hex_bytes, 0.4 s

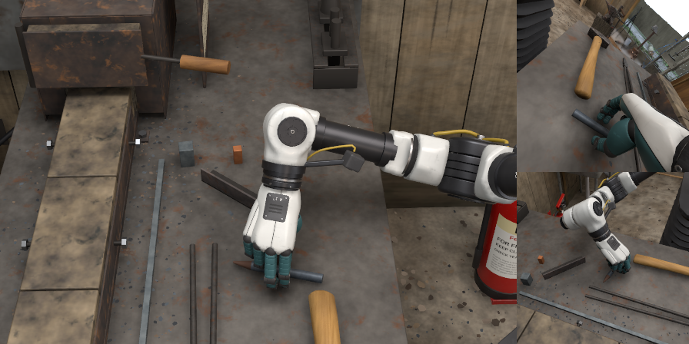R 19 1033 857, 0 100 0, -25 0 -97, 30, tips 15 24 125, 24 69 125, 6 70 125, -10 40 66, -21 39 60. Camera 1048, -1 69 72, 100 2 0

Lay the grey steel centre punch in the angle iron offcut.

800801806800800800CEF80C8877DC7F37C27F67FF7BB7F18017FF7DF8027FE7E7
